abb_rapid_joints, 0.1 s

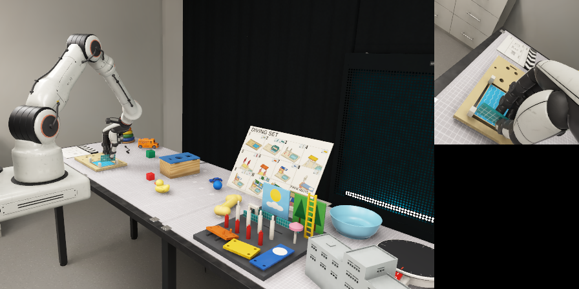R joints -28 41 96 46 53 -121, 515 415 75, -9 6 -99, -3 100 6, 1, tips 21 54 176, 33 77 177, 9 76 177, -15 61 79, -31 59 72. Torso joints 518. Base. Camera -280 -1204 587, 67 70 -25, 73 -68 3
MoveAbsJ [-27.9,40.7,96.2,46.0,52.7,-121.0], vmax, fine, tool0;
g_MoveTo 1.0;
Set_thumb [21.0,53.9,176.0];
Set_index [33.1,76.7,177.5];
Set_middle [8.7,75.7,176.7];
Set_ring [-14.6,60.8,79.1];
Set_little [-31.4,59.5,71.9];
Set_torso [517.9];
Set_base [0.0,0.0,0.0];

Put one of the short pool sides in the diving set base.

MoveAbsJ [-27.9,41.0,96.2,46.8,52.3,-121.8], vmax, fine, tool0;
g_MoveTo 0.0;
Set_thumb [20.2,67.1,171.4];
Set_index [32.0,71.5,175.4];
Set_middle [8.1,68.0,172.7];
Set_ring [-14.6,60.9,79.0];
Set_little [-30.4,58.8,72.6];
